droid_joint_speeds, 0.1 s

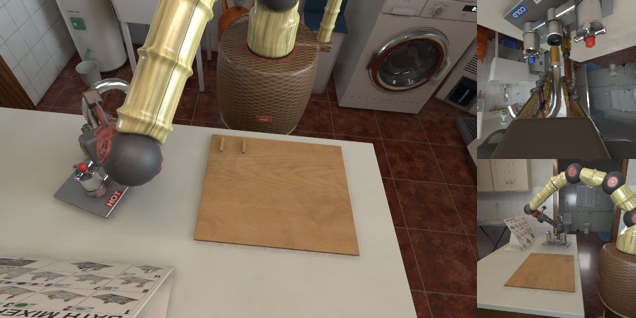R joints 20 38 24 65 -50 92 -45, 526 -403 204, -65 -58 -50, 67 -75 0, 21. Torso joints 205. Camera 952 -96 686, -60 1 -80, -5 100 5

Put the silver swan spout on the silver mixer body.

[0.01, 0.02, 0.01, 0.00, -0.01, -0.03, 0.02, 0.93, 0.000]
